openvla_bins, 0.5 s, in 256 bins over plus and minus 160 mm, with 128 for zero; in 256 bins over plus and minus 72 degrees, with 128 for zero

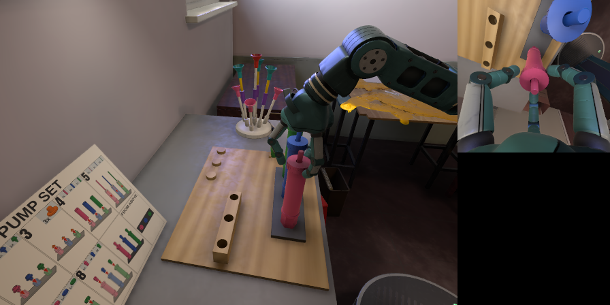R 154 20 541, 2 82 57, 96 15 -24, 55, tips 0 -36 152, 31 18 152, -31 18 152. Base. Camera 549, -2 -83 -56

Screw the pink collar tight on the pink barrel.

128 128 128 128 128 128 87 128 131 128 125 127 128 131 127 128 128 128 128
